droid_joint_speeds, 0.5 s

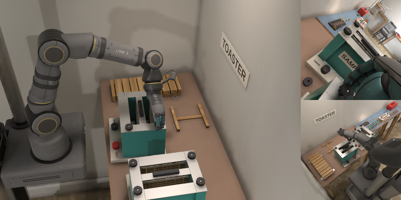R joints -18 10 -12 105 -36 75 110, 442 -62 166, 0 0 -100, -2 -100 0, 17, tips 11 25 104, 18 54 105, 4 55 105. Torso joints 531. Base. Camera 271 -900 1009, 13 75 -65, 99 -16 0

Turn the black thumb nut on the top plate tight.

[0.00, 0.03, 0.00, -0.04, 0.02, 0.04, 0.05, 0.98, 0.003, 0.000, 0.000, 0.001, -0.001, -0.002, 0.000, 0.000, 0.000, 0.000, 0.000, 0.000, 0.000]
